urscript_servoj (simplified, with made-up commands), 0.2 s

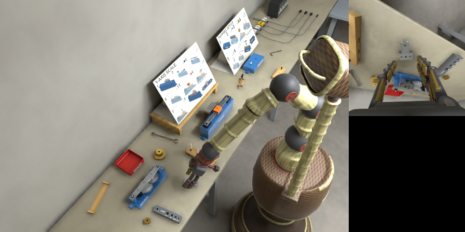R joints -45 -4 41 104 -26 19 45, 444 361 67, 36 16 -92, -40 92 0, 64. Torso joints 163. Base. Camera 13 1050 1472, 38 -54 -75, -86 -51 -7
servoj([-0.7877, -0.0707, 0.7174, 1.8185, -0.4549, 0.3289, 0.7850])
rq_move(132)
set_torso([0.163])
set_base([0.000, 0.000, 0.0000])

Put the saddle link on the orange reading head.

servoj([-0.7822, -0.0590, 0.7494, 1.8046, -0.4913, 0.3009, 0.8188])
